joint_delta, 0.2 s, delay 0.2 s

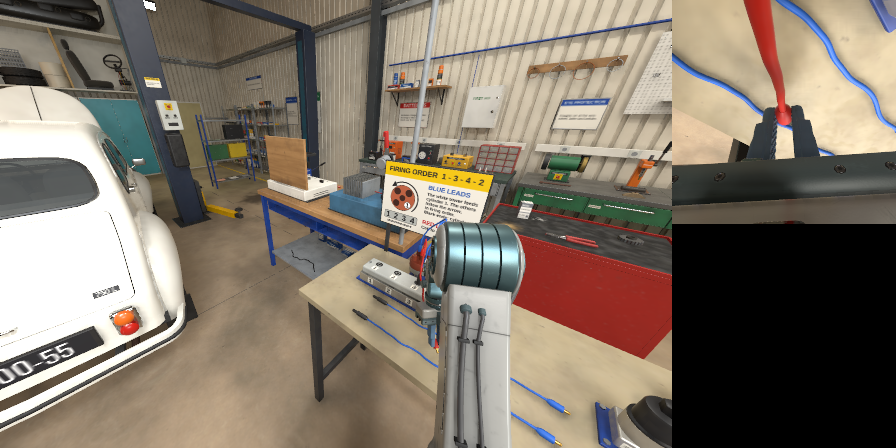R joints 12 28 -10 107 -3 60 -24, 460 -169 48, -26 -3 -96, 8 -100 1, 14. Torso joints 432. Base. Camera 15 147 655, 90 -3 -43, -4 -100 0

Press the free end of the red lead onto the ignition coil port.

R522379480490528466525486 B500500500
